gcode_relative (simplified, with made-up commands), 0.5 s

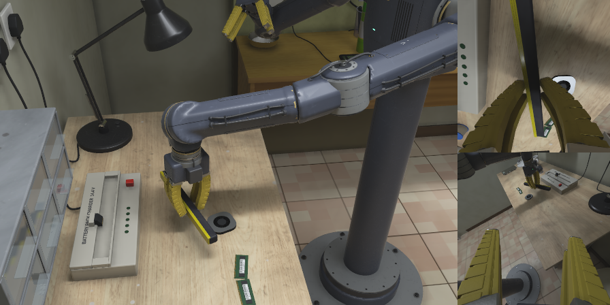R 443 -236 264, 49 69 -54, 62 -71 -34, 110. L 816 191 63, 3 0 -100, -100 -7 -3, 23. Camera 1093 1008 860, -34 -73 -60, -90 43 0

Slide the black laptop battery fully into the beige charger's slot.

T2 G91 G1 X13.1 Y-6.5 Z15.9 A-3.6 B-3.3 C21.1 S1.5
